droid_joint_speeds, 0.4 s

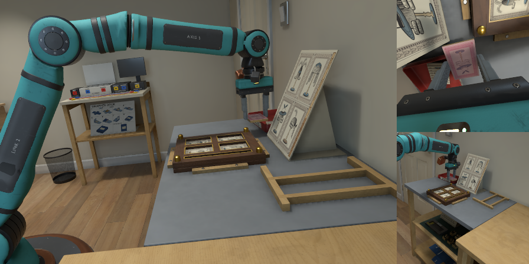R joints -22 26 75 0 79 -81, 845 323 69, 0 -1 -100, -97 -23 1, 57. Camera 801 -584 293, -16 95 -28, 99 14 -11

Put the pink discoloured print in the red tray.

[-0.21, 0.39, -0.64, 0.00, 0.24, 0.18, 0.53]
